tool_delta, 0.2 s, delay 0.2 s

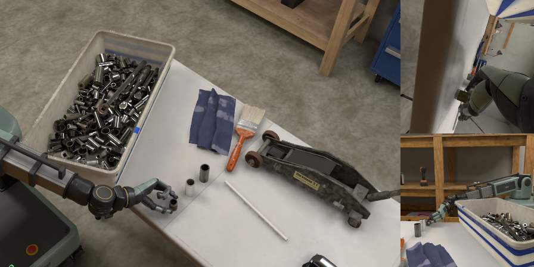R -21 1295 777, 88 40 -25, 27 2 96, 23, tips 15 20 125, 15 73 126, 6 43 73, -10 41 65. Camera 2061, 4 77 64, 100 -5 0

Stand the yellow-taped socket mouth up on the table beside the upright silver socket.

R472500466500500501501t500500500i500500500m500500501r500499501
